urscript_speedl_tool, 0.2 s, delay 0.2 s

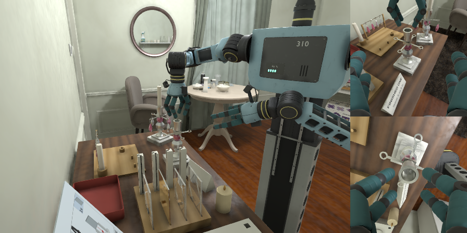R 10 282 871, 0 100 0, 75 0 66, 36, tips 19 -26 131, 19 26 131, -19 26 131, -19 -26 131. L 181 252 730, -71 37 60, 65 0 76, 112, tips 19 66 131, 19 -66 131, -19 -66 131, -19 66 131. Base. Camera 1306, 0 32 95, 100 0 0

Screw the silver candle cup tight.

speedl(in_tool([0.000, 0.000, 0.000, 0.00, 0.00, 0.00]), a=5) # right
rq_move(173) # right
set_thumb([0.000, 0.000, 0.000]) # right
set_index([0.000, 0.000, 0.000]) # right
set_middle([0.000, 0.000, 0.000]) # right
set_ring([0.000, 0.000, 0.000]) # right
speedl(in_tool([0.000, 0.000, 0.000, 0.00, 0.00, 0.00]), a=5) # left
rq_move(0) # left
set_thumb([0.000, 0.000, 0.000]) # left
set_index([0.000, 0.000, 0.000]) # left
set_middle([0.000, 0.000, 0.000]) # left
set_ring([0.000, 0.000, 0.000]) # left
set_base([0.000, 0.000, 0.00])
